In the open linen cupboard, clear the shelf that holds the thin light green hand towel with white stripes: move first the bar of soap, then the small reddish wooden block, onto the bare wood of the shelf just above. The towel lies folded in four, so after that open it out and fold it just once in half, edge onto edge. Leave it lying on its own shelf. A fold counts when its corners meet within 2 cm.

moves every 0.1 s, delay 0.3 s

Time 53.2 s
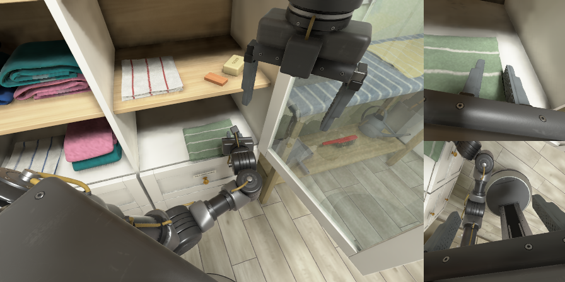C549 R528552316500600500588500452110e564469257 L523653400495534594600500505030e478636298

L500501501500500503496
L500503501500500506500
L501504500500500505500
L501505500
L500505500
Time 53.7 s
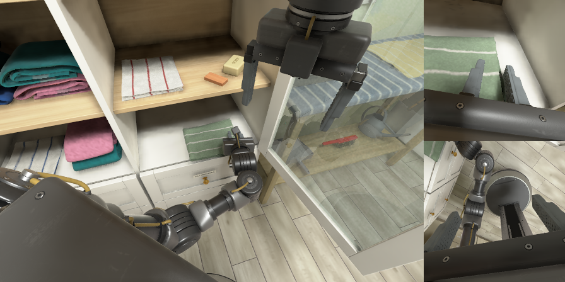C549 R528552316500600500588500452110e564469257 L523653401494534594600503505026e478636299

L499505500
L500505500
L500504500
L500502500
L500502500500500500500
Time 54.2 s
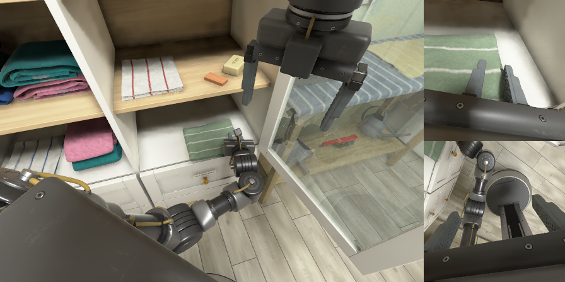C549 R528552316500600500588500452110e564469257 L523656401493534594600506505026e479636299

hold
hold
L498501500500500500495
L497501500500500500490
L497501500
